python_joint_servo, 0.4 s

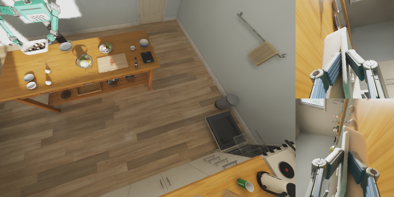R joints 125 2 2 89 -37 56 -72, 753 -175 1010, 86 51 -5, -5 -2 -100, 8. L joints 118 24 34 94 -30 43 -112, 740 162 1011, 90 -43 -5, 4 -2 100, 8. Torso joints 249. Base. Camera 2411 1196 2128, -35 14 -93, 28 96 4
right.servo_j([2.179, 0.028, 0.040, 1.558, -0.653, 0.979, -1.250])
right.gripper.move(0.008)
left.servo_j([2.061, 0.425, 0.585, 1.649, -0.523, 0.749, -1.956])
left.gripper.move(0.008)
torso.move(0.249)
base.move(0.000, 0.000, 0.000)

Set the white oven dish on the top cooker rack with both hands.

right.servo_j([2.327, 0.030, 0.052, 1.908, -0.551, 1.146, -1.411])
right.gripper.move(0.001)
left.servo_j([2.176, 0.514, 0.533, 1.949, -0.495, 0.887, -2.053])
left.gripper.move(0.000)
